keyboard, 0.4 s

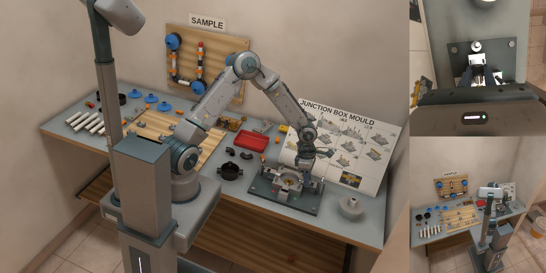R 451 964 1048, 17 97 -20, -44 -10 -89, 25. Base. Camera 1868, 2 58 81, 100 -4 0

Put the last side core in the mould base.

> a2 s3 x9 B 0 0 0.1
